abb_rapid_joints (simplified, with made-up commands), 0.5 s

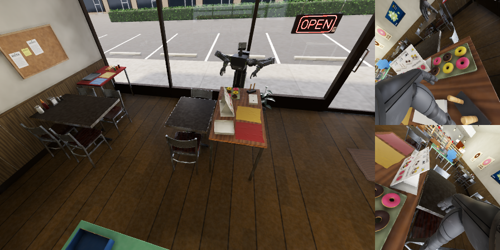R joints 123 19 -112 89 86 -67 71, 588 -29 306, 0 0 -100, 100 0 0, 81, tips 13 -10 103, 18 89 104, 3 90 105, -11 90 102, -24 88 86. L joints 54 109 -44 125 112 -61 -18, 365 382 258, -4 9 -100, -81 58 8, 81, tips 13 11 103, 20 -89 104, 5 -90 105, -8 -34 56, -18 -33 50. Torso joints 696. Base. Camera 2808 1017 1401, -57 -48 -67, -60 80 -6
T_ROB_R: MoveAbsJ [122.6,19.3,-111.5,88.7,86.0,-67.0,71.0], v10, fine, tool0;
T_ROB_R: g_MoveTo 80.6;
T_ROB_R: Set_thumb [12.5,-10.3,103.3];
T_ROB_R: Set_index [17.8,89.0,104.3];
T_ROB_R: Set_middle [3.3,89.6,105.3];
T_ROB_R: Set_ring [-10.6,89.9,102.2];
T_ROB_R: Set_little [-23.7,87.8,85.8];
T_ROB_L: MoveAbsJ [53.9,109.2,-44.0,124.6,112.4,-61.2,-17.8], v10, fine, tool0;
T_ROB_L: g_MoveTo 80.6;
T_ROB_L: Set_thumb [12.7,10.6,103.2];
T_ROB_L: Set_index [19.8,-89.0,104.3];
T_ROB_L: Set_middle [5.3,-89.5,105.2];
T_ROB_L: Set_ring [-8.2,-33.5,55.6];
T_ROB_L: Set_little [-17.9,-32.6,50.2];
Set_torso [696.0];
Set_base [0.0,0.0,0.0];

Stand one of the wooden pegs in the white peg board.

T_ROB_R: MoveAbsJ [122.5,19.3,-111.6,88.7,85.9,-66.9,71.0], v10, fine, tool0;
T_ROB_L: MoveAbsJ [70.0,114.7,-62.8,122.5,115.6,-58.8,-23.9], v200, fine, tool0;
T_ROB_L: Set_thumb [12.7,10.4,103.3];
T_ROB_L: Set_index [19.9,-89.0,104.3];
T_ROB_L: Set_middle [4.9,-89.6,105.2];
T_ROB_L: Set_ring [-8.2,-33.3,55.9];
T_ROB_L: Set_little [-17.8,-32.6,50.1];
